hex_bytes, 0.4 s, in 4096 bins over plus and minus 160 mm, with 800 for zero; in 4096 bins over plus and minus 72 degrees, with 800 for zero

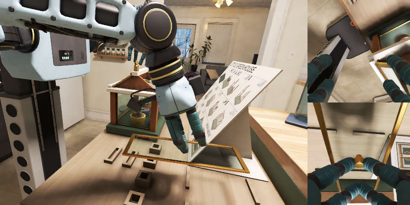R 89 168 288, 43 90 0, 10 -5 99, 7, tips 19 -11 130, 19 12 130, -19 5 130, -19 -5 130. L -70 49 785, -22 97 -4, 69 12 -71, 67, tips 19 42 131, 19 -41 131, -19 -42 131, -19 42 131. Base. Camera 295, 2 30 95, 100 -7 0

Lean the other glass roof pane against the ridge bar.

85DAC450969484C6A0FFF8008157F38007D17DA8007E57E08008297D99838408776F37E45435F2800800800800800800800800800800800800800800800
